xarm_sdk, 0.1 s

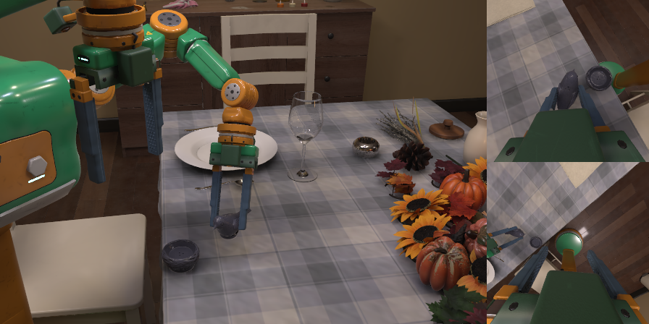R 326 47 315, 0 0 -100, 0 -100 0, 80. L 293 281 84, 22 -45 -87, -91 -42 -1, 40. Camera 749 -297 577, -53 72 -45, 81 59 0
right.set_servo_cartesian([326.4, 46.7, 315.3, 179.9, 0.2, -0.1])
right.set_gripper_position(850)
left.set_servo_cartesian([292.9, 281.1, 83.8, -179.2, -29.7, -65.7])
left.set_gripper_position(425)

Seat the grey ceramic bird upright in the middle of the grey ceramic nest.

right.set_servo_cartesian([326.7, 46.6, 315.6, 180.0, 0.0, -0.1])
left.set_servo_cartesian([262.5, 250.1, 83.6, -179.8, -29.8, -73.9])
left.set_gripper_position(320)
